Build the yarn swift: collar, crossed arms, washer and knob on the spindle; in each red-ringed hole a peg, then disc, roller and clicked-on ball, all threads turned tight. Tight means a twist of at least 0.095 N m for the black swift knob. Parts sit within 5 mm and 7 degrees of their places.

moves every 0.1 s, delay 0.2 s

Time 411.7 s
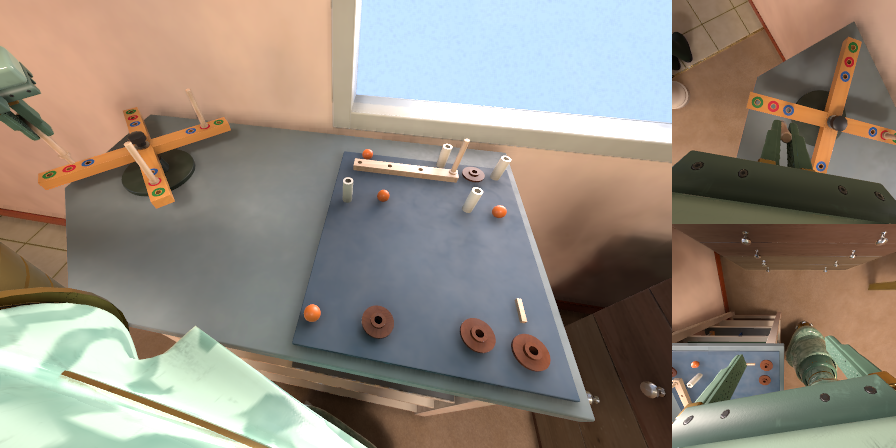C552 R612545250500600500504501400110e622515182 L368566355483594529582496558010e366530268 E530552

hold
hold
hold
hold
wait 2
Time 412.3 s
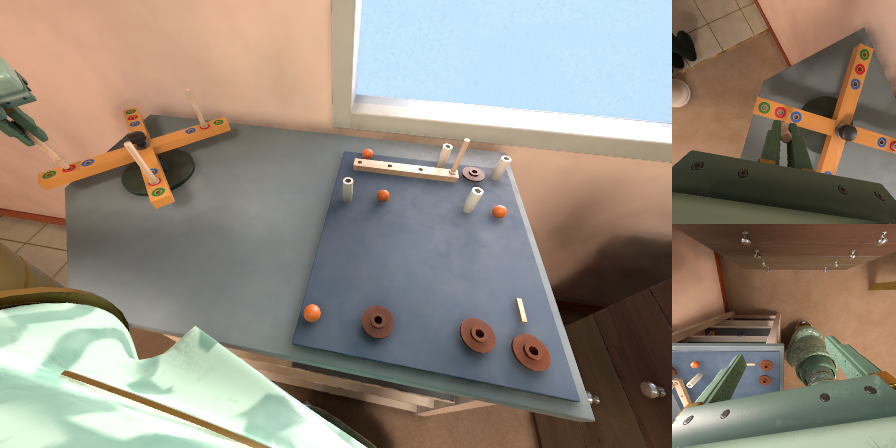C552 R612545250500600500504500400110e621515182 L365569355482594529580497560010e365531267 E530552

hold
L494500504
L488502508
L488505509
L493507506
L497505503
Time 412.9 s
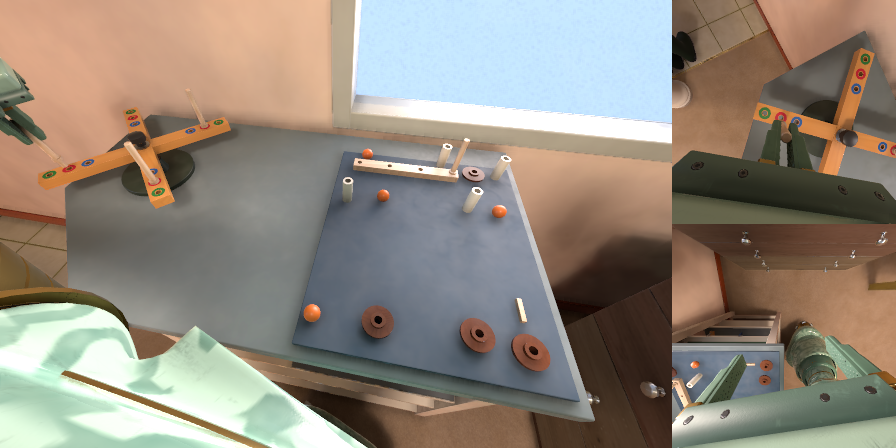C552 R612545250500600500504500400110e621515182 L362569357482594529580497560010e366531269 E530552

hold
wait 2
L500501499
L500504499
L500508499
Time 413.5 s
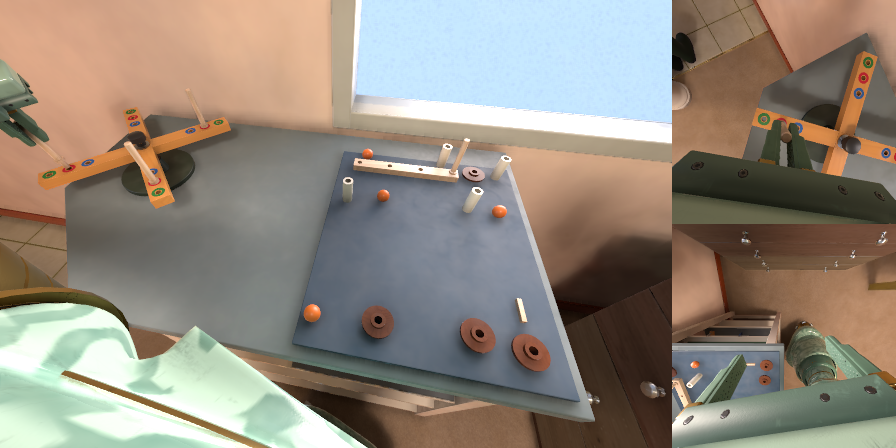C552 R612545250500600500504500400110e621515182 L361571359482594529580497560010e366531270 E530552

L499510500
L499510500
L500510500e500507499
L500512500
